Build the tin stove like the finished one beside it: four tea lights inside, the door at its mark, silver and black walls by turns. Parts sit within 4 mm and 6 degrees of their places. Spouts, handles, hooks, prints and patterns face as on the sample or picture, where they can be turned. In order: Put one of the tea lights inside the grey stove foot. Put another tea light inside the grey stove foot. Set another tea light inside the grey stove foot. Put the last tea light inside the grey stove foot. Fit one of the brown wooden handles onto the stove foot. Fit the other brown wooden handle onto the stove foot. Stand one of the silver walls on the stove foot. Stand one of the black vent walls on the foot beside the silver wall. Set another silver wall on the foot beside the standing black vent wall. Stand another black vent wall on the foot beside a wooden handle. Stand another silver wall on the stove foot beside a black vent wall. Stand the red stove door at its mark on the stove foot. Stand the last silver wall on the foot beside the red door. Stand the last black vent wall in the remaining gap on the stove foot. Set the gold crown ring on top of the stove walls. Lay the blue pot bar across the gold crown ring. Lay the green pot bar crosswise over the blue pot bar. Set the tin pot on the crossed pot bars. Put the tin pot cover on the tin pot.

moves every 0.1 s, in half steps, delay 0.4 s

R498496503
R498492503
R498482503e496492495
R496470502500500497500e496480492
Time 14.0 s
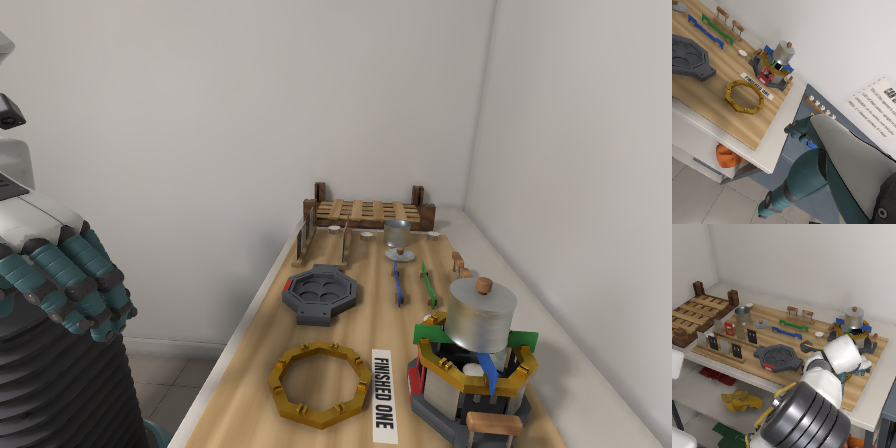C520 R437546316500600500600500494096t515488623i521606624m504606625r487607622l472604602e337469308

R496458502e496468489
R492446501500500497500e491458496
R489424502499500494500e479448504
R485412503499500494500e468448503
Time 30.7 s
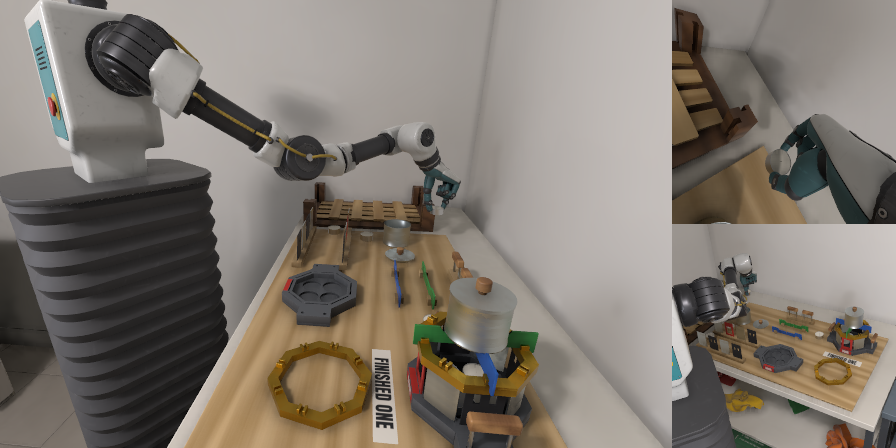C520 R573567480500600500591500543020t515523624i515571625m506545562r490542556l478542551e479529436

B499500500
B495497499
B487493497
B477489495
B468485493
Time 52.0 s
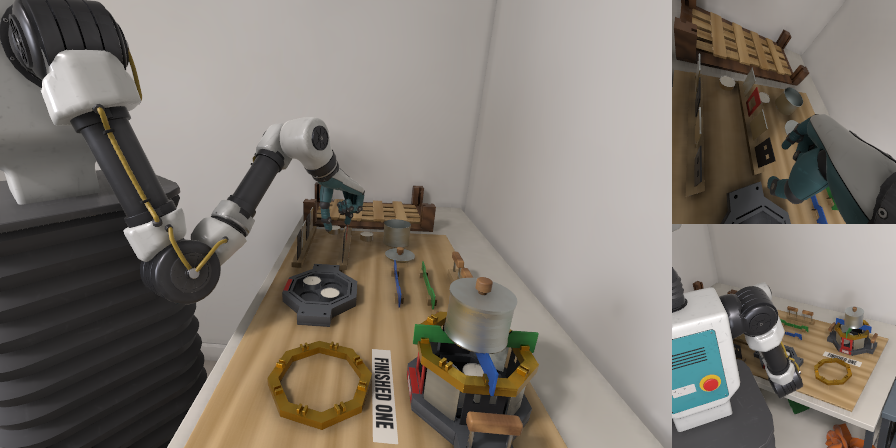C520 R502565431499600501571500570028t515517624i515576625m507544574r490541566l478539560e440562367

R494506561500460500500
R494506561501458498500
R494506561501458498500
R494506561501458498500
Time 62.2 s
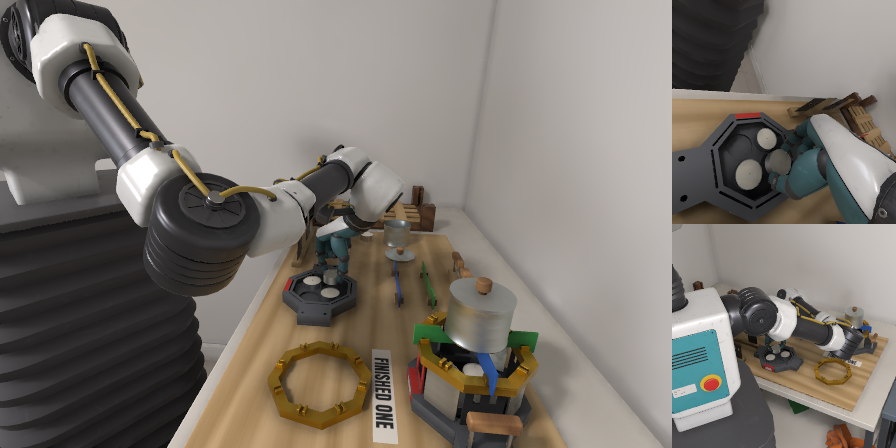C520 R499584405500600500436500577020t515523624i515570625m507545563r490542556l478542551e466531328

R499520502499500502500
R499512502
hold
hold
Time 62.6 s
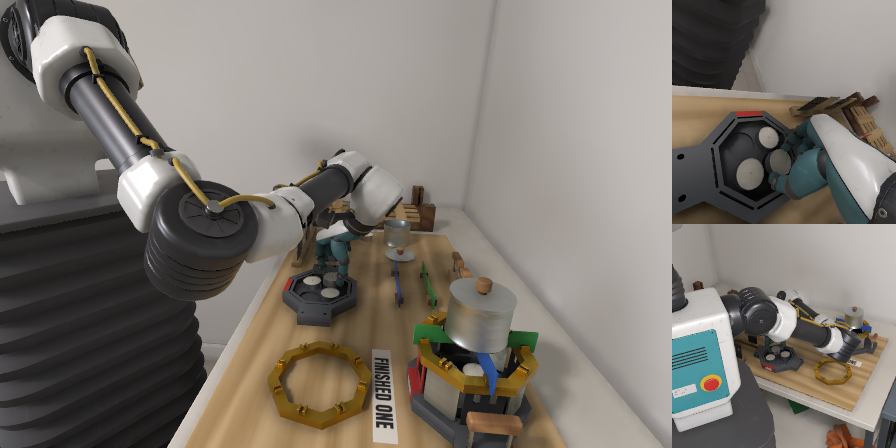C520 R499586406500600500435500576020t515523624i515570625m507545563r490542556l478542551e465533330

Rt501509498i501491498r499501500
Rt500503500i500497500r500501500
Rt500499500i500501500r500499500
Rt500497500i500503500r500499500
Rt500495500i500505500
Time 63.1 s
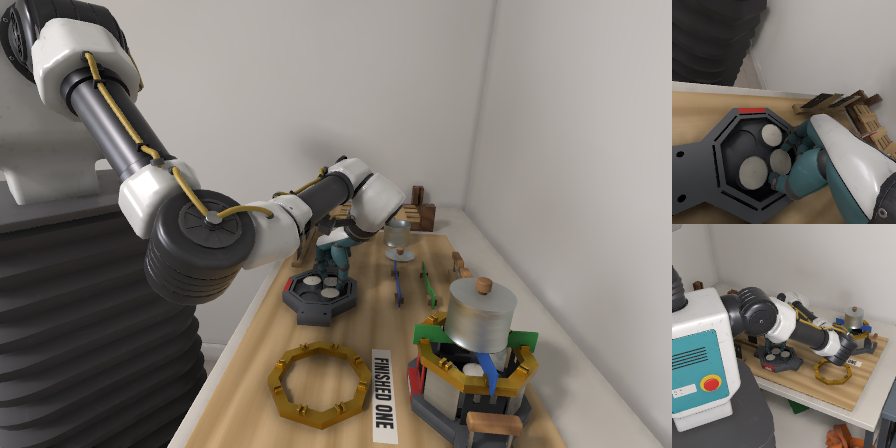C520 R499589406500600500435500576021t515522625i515571625m507545563r490542556l478542551e464536332

Rt500495500i500505500m500499505r500499504l500498504
Rt500497500i500503500m500498507l500499503
Rt500499500m500498507r500499507l501498506
Rm500500506
Rr500499503l500500503
Rm499501503r500500502l500500502
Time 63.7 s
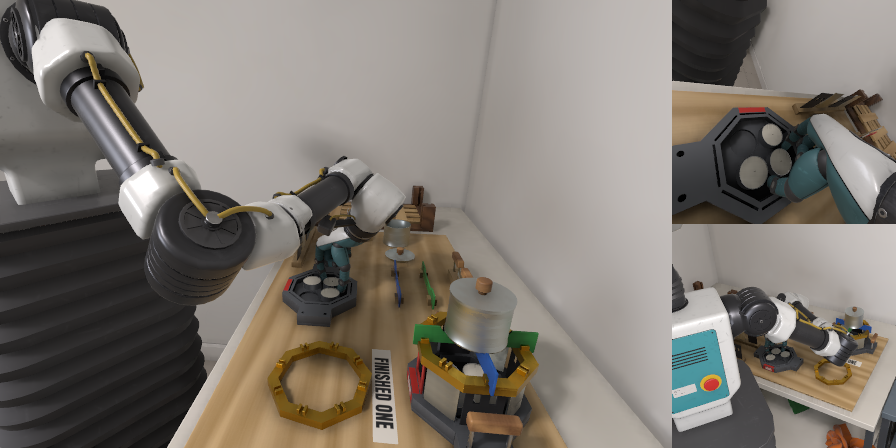C520 R499589406499600500435500576028t515517625i515576625m507543567r490541559l478540554e464536332

Rr500500502l500500502
R499494502m500500501
R499476502r500500501
R499454502
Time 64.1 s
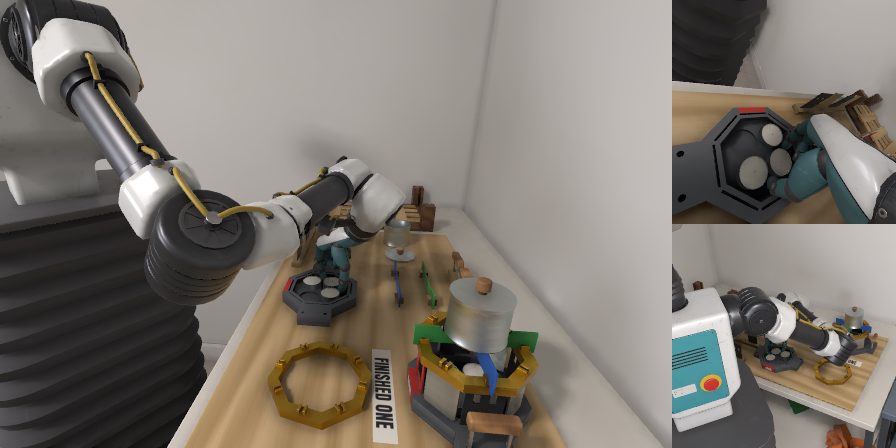C520 R499589406499600500435500576028t515517625i515576625m506543573r490540564l478539558e464536332

R501424506
R502408517
R510414543500506500500
R520434570500514500500
R530462593500518500500
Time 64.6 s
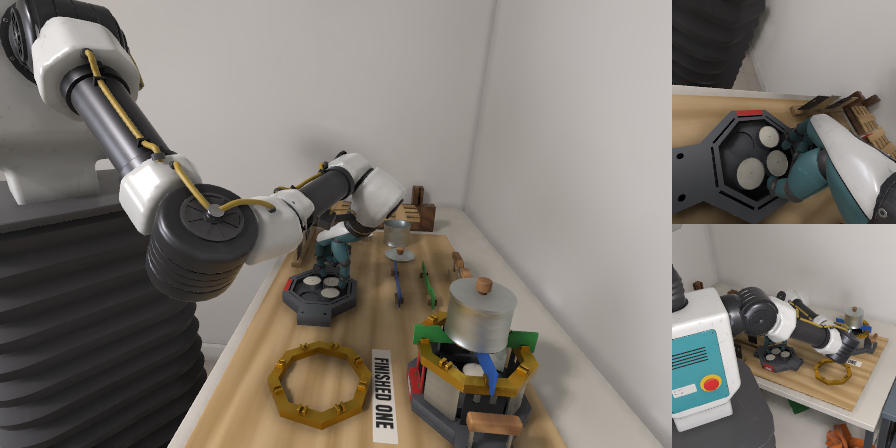C520 R499585406500600500435500576028t515517625i515576625m506543574r490540566l478539559e466533330

R534482607500520500500
R535496612500520500500
R535498612501520498500
R532498610500520497500
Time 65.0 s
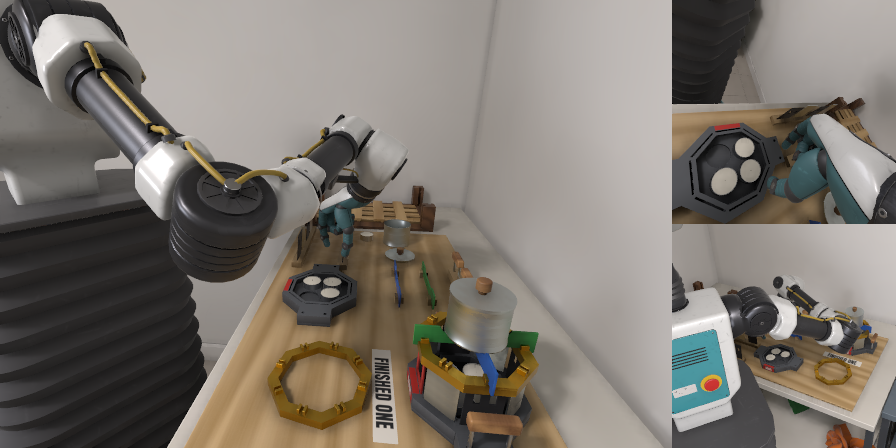C520 R501570412500600500438500579028t515517625i515576625m506543574r490540566l478539559e471531334

R532496610500520497500
R532498607498518499500
R533498608500518497500
R533498608500520497500
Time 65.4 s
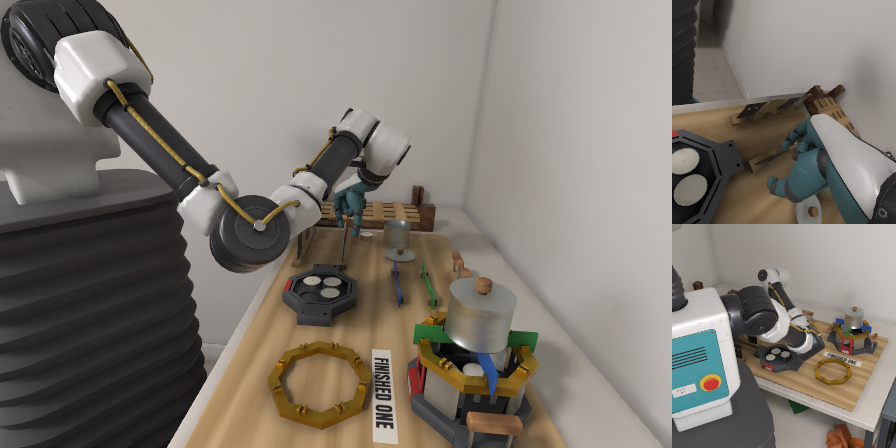C520 R509568436499600500451499587028t515517625i515576625m506543574r490540566l478539559e468546371

R533500605501520498500
R532512597501518498500
R529530585501516496500
R517556553
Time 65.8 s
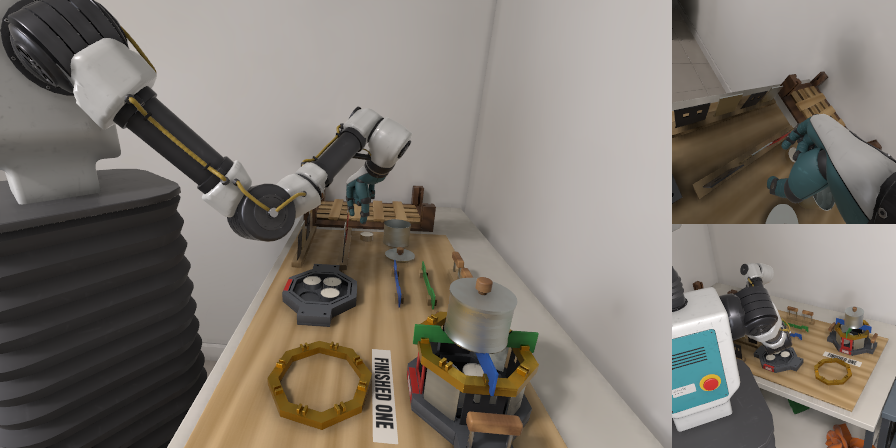C520 R515568454499600500460500592028t515517625i515576625m506543574r490540566l478539559e467545390

R507572523500506497500
R502570501
R500554497
R497530498
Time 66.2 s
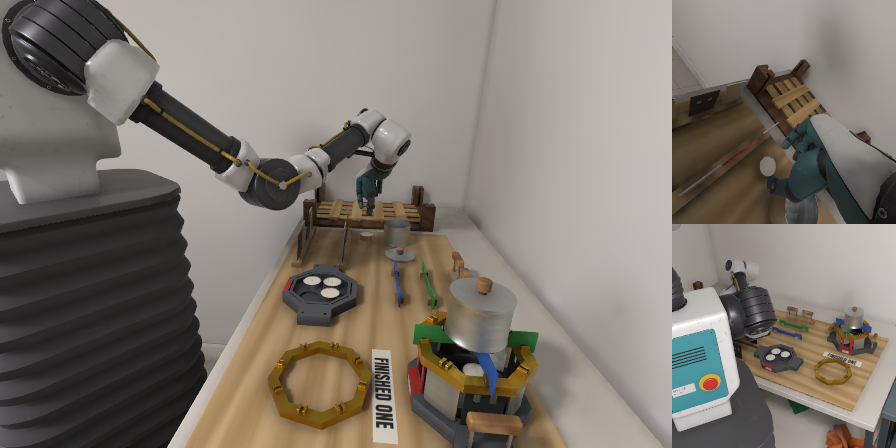C520 R522570474499600500472500596028t515517625i515576625m506543574r490540566l478539559e467536409

R497510500501500498500
hold
hold
R497496498
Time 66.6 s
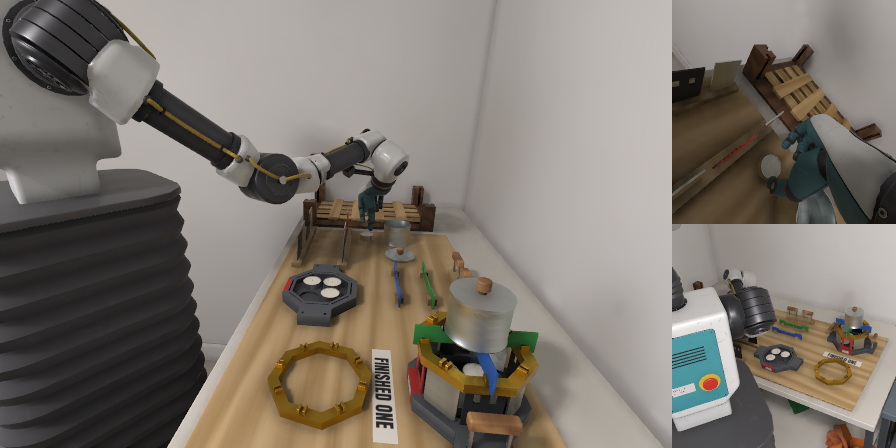C520 R523583477500600499474500597028t515517625i515576625m506543574r490540566l478539559e466535411

hold
hold
R498508499t500497500i500504500
R501518498
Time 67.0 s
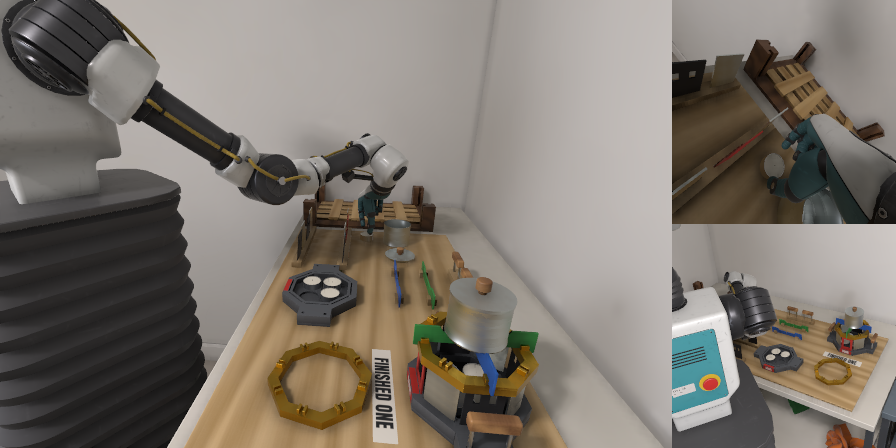C520 R523584477500600500474500597028t515517625i515576625m506543574r490540566l478539559e466535411

R501524498t500497500
R500520500
R497512500
hold
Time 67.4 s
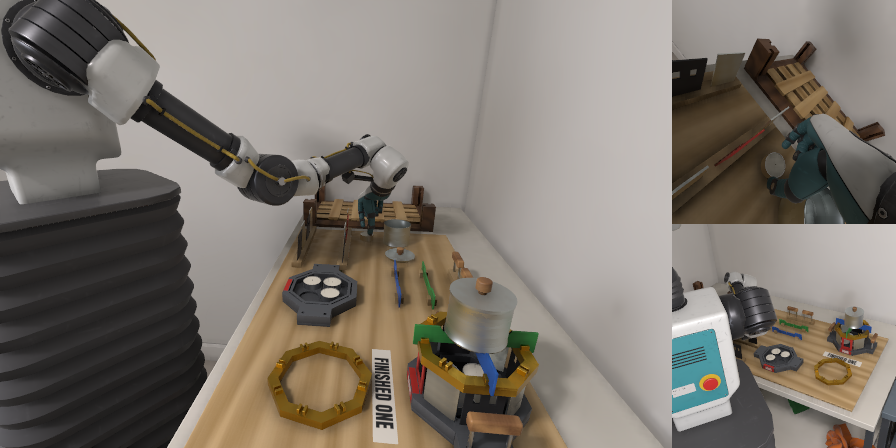C520 R523586477500600500474500597030t515515625i515578625m506543574r490540566l478539559e466536411

hold
hold
hold
hold
